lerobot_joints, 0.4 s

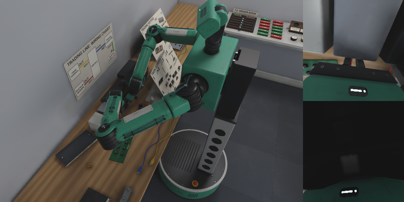R joints 83 3 -115 96 -117 68 -78, 511 84 41, 27 1 -96, 2 -100 0, 14. L joints 72 49 -99 109 67 -71 66, 521 232 39, 6 0 -100, 1 -100 0, 14. Torso joints 677. Base. Camera -61 938 1192, 29 -60 -75, -91 -42 -1
{"right_j1.pos": 83.0, "right_j2.pos": 3.3, "right_j3.pos": -114.9, "right_j4.pos": 95.6, "right_j5.pos": -117.3, "right_j6.pos": 67.8, "right_j7.pos": -78.5, "right_grip.pos": 12, "left_j1.pos": 71.6, "left_j2.pos": 48.9, "left_j3.pos": -99.0, "left_j4.pos": 109.0, "left_j5.pos": 66.6, "left_j6.pos": -71.3, "left_j7.pos": 65.6, "left_grip.pos": 12, "t1.pos": 676.5, "forward.pos": 0.0, "left.pos": 0.0, "turn_left.pos": 0.0}

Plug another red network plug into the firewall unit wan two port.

{"right_j1.pos": 83.0, "right_j2.pos": 3.3, "right_j3.pos": -115.0, "right_j4.pos": 95.8, "right_j5.pos": -117.8, "right_j6.pos": 67.7, "right_j7.pos": -78.0, "right_grip.pos": 28, "left_j1.pos": 71.6, "left_j2.pos": 48.9, "left_j3.pos": -99.1, "left_j4.pos": 109.3, "left_j5.pos": 66.2, "left_j6.pos": -71.4, "left_j7.pos": 66.0, "left_grip.pos": 30, "t1.pos": 676.7, "forward.pos": -0.4, "left.pos": -0.1, "turn_left.pos": 0.0}
